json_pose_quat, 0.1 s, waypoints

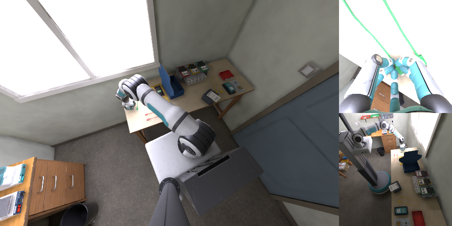R 676 244 864, 13 -5 -99, -92 36 -14, 17, tips 0 -15 145, 12 -4 143, 13 12 144, -12 11 144, -12 -4 143. Base. Camera -1 160 1824, 42 -21 -89, -44 -90 0
{"arm": {"position": [0.676, 0.244, 0.864], "rotation": [0.040, -0.561, 0.825, -0.056], "gripper": 0.017, "thumb": [0.000, -0.015, 0.145], "index": [0.012, -0.004, 0.143], "middle": [0.013, 0.012, 0.144], "ring": [-0.012, 0.011, 0.144], "little": [-0.012, -0.004, 0.143]}, "base": [0.000, 0.000, 0.000]}

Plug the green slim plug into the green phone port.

{"arm": {"rotation": [0.039, -0.558, 0.827, -0.059], "gripper": 0.002, "index": [0.013, -0.005, 0.143], "middle": [0.008, 0.011, 0.143], "ring": [-0.007, 0.010, 0.143]}, "base": [0.000, -0.001, 0.000]}
